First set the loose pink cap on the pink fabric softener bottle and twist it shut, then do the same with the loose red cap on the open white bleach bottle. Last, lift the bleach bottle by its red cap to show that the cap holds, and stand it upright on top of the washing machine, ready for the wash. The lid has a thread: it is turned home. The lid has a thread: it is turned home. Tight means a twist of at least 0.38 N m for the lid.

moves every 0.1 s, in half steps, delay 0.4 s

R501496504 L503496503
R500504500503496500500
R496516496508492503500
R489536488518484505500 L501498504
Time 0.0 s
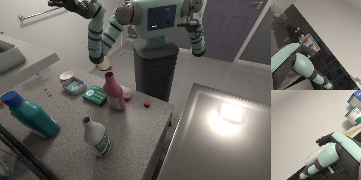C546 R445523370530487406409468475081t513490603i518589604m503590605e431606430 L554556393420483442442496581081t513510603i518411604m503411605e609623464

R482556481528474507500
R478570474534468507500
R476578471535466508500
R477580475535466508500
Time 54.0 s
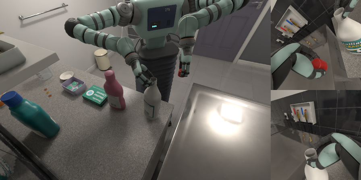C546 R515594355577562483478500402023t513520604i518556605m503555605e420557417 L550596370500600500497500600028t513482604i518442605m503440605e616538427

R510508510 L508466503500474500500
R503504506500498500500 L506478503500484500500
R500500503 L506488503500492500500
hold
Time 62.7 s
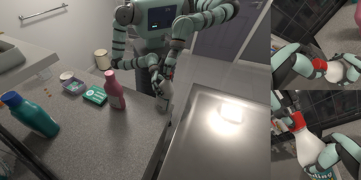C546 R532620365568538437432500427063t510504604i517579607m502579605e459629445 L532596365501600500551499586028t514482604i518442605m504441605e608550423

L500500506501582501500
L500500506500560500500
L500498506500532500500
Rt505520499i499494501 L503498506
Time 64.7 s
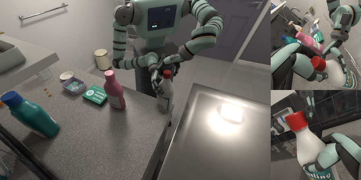C546 R533619366568538437432500426060t514505605i517577607m502578606e461631448 L533596367500600500598501480050t513491605i518430605m504428605e592560421

L501494501500458500500
L501494501500434500500
L501494501499412501500
L500496503499404501500
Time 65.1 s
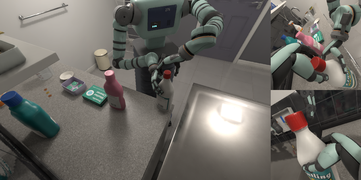C546 R532619366568538437432500426060t514505605i517577607m502578606e461631448 L533596367500600500598500481053t513493605i518429605m504428605e592560421

L498496504499402501500
L498496504499402501500
L500496503501402501500
Rt501533494 L499496501501400501500e460436499
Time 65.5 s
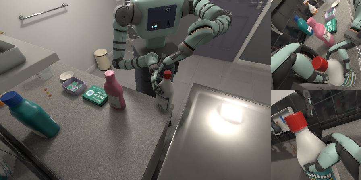C546 R533619366568538437432500426060t513505605i517577607m502578606e461631448 L533595366501600500596499529053t513494604i518429605m504428605e606560423

L500496500499400501500
L501496501500400500500
L501494501500400500500
L501496501499400499500
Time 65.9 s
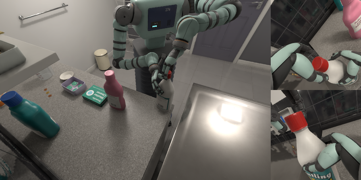C546 R533619367568538437432500426060t513505605i517577607m502578606e461631448 L533595366501600500551499586053t513494604i518429605m504428605e609548423

L501496504499404499500
L501494504500422500500
L501494504500444500500
Rt504533494m501483498 L503496506501472499500
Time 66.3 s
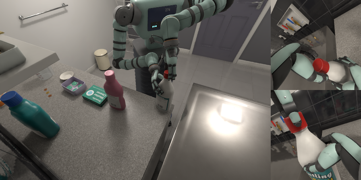C546 R533619366568538437432500426060t511505605i517577607m502578605e461631448 L533595365500600500479500598053t513494604i518429605m504428605e594537423

L503498506501492499500
hold
hold
hold
